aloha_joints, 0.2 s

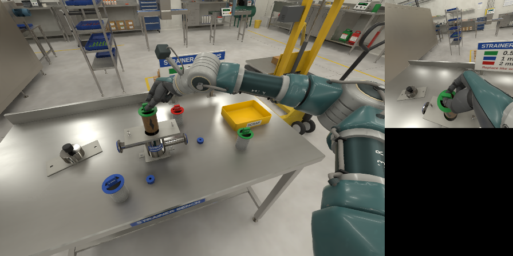R joints 100 53 -91 110 -100 42 -99, 577 -24 230, 1 70 -72, 100 -2 0, 0, tips 15 37 124, 16 57 125, 7 44 66, -10 41 57, -21 40 52. Torso joints 670. Base. Camera 133 -29 517, 70 -23 -68, -31 -95 0
[1.751, 0.919, -1.582, 1.914, -1.752, 0.742, -1.723, 0.00, 0.015, 0.037, 0.124, 0.016, 0.057, 0.125, 0.007, 0.044, 0.066, -0.010, 0.041, 0.057, -0.021, 0.040, 0.052, 0.670, 0.000, 0.000, 0.000]

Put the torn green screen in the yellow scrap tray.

[1.791, 0.960, -1.550, 1.898, -1.686, 0.796, -1.758, 0.00, 0.016, 0.048, 0.121, 0.018, 0.046, 0.121, 0.007, 0.044, 0.063, -0.010, 0.041, 0.057, -0.021, 0.040, 0.052, 0.670, 0.000, 0.000, 0.000]
